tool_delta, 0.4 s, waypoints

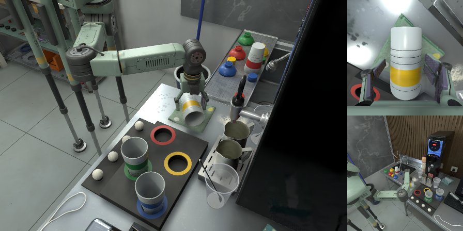R 68 733 733, 0 100 -3, 99 0 16, 92. Base. Camera 1578, 0 73 68, 100 0 0

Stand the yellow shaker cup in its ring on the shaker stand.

R487500502500535500500 B500500500
